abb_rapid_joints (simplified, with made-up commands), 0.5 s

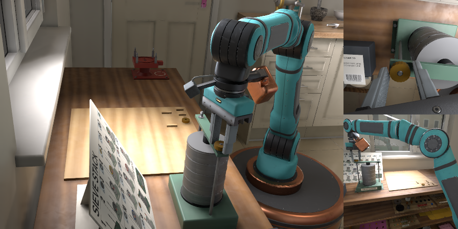R joints -38 24 61 0 95 -150, 713 512 248, 0 0 -100, 15 -99 0, 37. Camera 1098 1099 647, -37 -82 -44, -93 37 7
MoveAbsJ [-38.2,23.9,61.2,-0.1,94.6,-150.5], v10, fine, tool0;
g_MoveTo 37.1;

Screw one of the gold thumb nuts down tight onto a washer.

MoveAbsJ [-38.1,24.0,61.0,-0.1,94.9,-133.4], v10, fine, tool0;
g_MoveTo 20.4;
